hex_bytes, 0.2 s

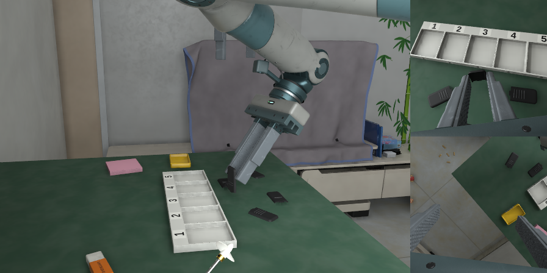R 81 35 966, 0 100 0, -61 0 -79, 128. L 65 253 677, -54 79 -29, -47 0 88, 27. Camera 307, 0 25 97, 100 -1 0

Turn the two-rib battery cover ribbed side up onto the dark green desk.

8008008008008008000007D37F47CE7F497B806CF8
